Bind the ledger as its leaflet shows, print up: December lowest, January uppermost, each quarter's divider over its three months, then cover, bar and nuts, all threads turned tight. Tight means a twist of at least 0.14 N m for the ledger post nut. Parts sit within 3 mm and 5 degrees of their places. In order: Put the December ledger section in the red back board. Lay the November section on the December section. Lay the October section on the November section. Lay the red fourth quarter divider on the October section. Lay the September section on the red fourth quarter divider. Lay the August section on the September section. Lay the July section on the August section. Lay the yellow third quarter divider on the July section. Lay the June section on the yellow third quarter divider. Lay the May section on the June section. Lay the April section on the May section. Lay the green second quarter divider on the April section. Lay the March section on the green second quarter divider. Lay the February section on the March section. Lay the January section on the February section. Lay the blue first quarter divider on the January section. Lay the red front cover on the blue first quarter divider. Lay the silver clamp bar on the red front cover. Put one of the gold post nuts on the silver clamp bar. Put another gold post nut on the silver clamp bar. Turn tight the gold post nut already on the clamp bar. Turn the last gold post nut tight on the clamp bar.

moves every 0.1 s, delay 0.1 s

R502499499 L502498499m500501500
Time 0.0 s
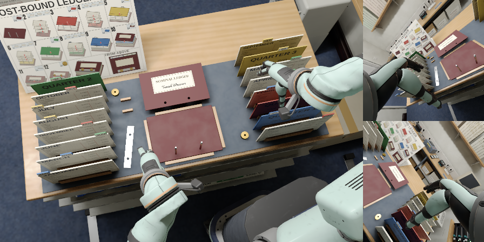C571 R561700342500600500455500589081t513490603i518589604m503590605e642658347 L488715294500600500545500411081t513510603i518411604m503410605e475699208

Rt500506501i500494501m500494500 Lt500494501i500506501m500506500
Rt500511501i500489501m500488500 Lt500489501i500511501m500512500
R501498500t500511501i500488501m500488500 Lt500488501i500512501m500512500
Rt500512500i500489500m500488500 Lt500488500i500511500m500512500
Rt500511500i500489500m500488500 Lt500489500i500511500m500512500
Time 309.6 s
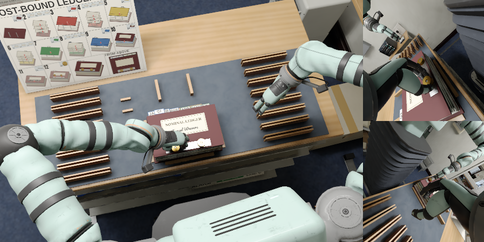C571 R568740346500600499416500446040t512513604i520565605m505565605e635666317 L501755319500600500405500468019t513477604i520445605m505446605e421670295

L500499498500501500500t501489497i499507498m500505498
L500499497500507500500i499508498
L500499497500514500500t501489497e525469513
L499499499500515500500t501488497m500506498
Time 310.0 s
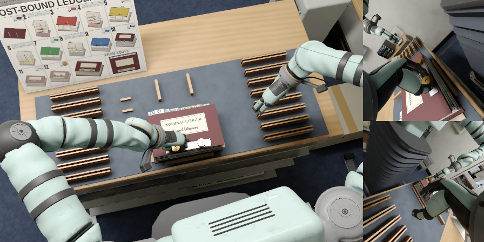C571 R568740346500600499416500446040t512513604i520565605m505565605e635666317 L501756319500600500403500475017t512476604i520446605m505446605e423667296

L500499500500515501500t502486496i498508498m500507498e500505501
L500499498500516500500t501485495i498509497
L499499498500517499500
L498500499500524500500t500484495
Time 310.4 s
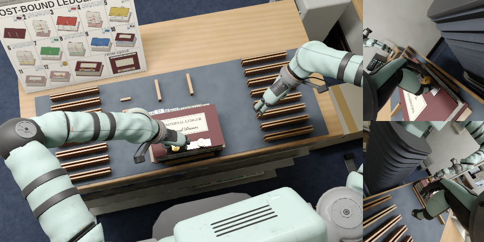C571 R568740346500600500416500446040t512513604i520565605m505565605e635666317 L501756319500600500400500499017t513476604i520447605m505447605e424667298

L499499499500539500500e504530504
L500499498500550500500
L500499498500553500500
L500499499500554500500e537509520
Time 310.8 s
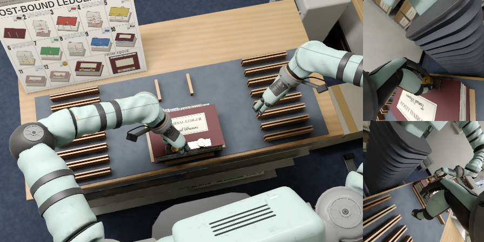C571 R568740346500600500416500446040t512513604i520565605m505565605e635666317 L501756319500600500419500558017t512475604i520446605m505446605e426679299

L500499499500555500500
L500499498501554501500
L499499498501554501500e542498515
L499499499501554501500
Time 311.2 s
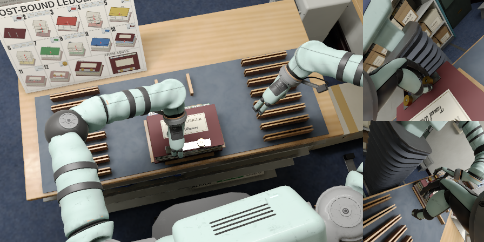C571 R568740346500600499416500446040t512513604i520565605m505565605e635666317 L501756319501600500488500599017t513476604i520446605m505447605e442682307

L499499499501554501500
L499499499501554501500
L499499499501554501500e525495504
L499499499501555501500
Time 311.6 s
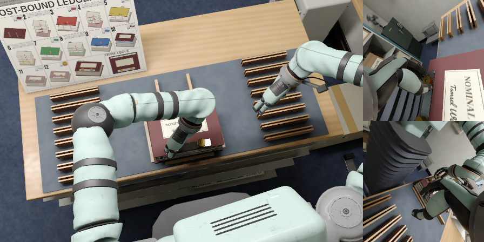C571 R568740346500600500416500446040t512513604i520565605m505565605e635666317 L501756319501600499566500575017t513476604i520446605m505447605e456681312

L499499499501555501500
L499499499501554500500
L499499499501554500500
L499499499501554500500
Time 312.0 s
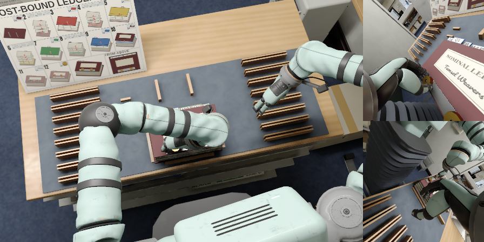C571 R568740346500600499416500446040t512513604i520565605m505565605e635666317 L501756319500600499600500501017t513476604i520446605m505447605e460682312

L499499499501554499500
L499498499501543499500
L499498499502521500500
hold
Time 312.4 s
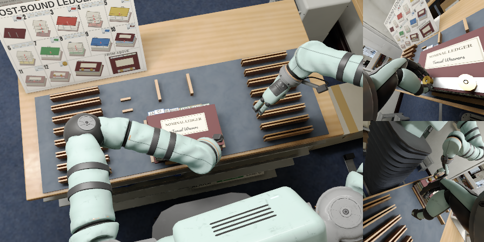C571 R568740346500600499416500446040t512513604i520565605m505565605e635666317 L501756319500600499578500437017t513476604i521446605m505447605e449690309

hold
hold
Lt500492498i499505499m500504499
Lt500499500i500501500m500501500
Lt500501500i500499500m500499500
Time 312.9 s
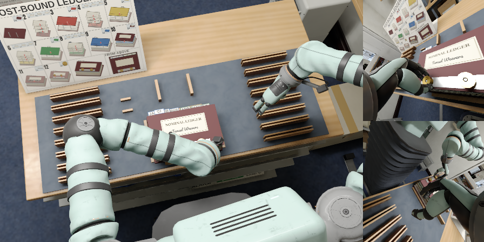C571 R568740346500600500416500446040t512513604i520565605m505565605e635666317 L501756319500600500577500436018t513477604i521446605m505447605e449691309

Lt500501500i500498500m500498500
Lt500502500i500498500m500498500
Lt500502500i500497500m500497500
Lt500505500i500495500m500494500
Lt500504500
Lt500502500i499497500m501497500
